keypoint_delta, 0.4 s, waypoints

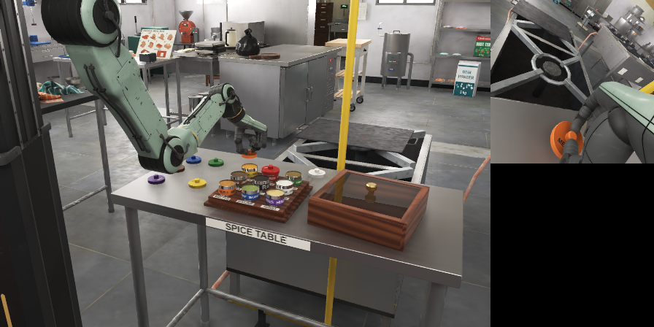R 18 519 1449, 0 100 0, 83 -1 55, 4, tips 22 39 129, 24 70 131, 8 52 85, -13 49 76. Base. Camera 558, 0 36 93, 100 0 0

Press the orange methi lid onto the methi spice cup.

R485457423503499502495499497t500502499i500499499m500500500r500500500 B500500500
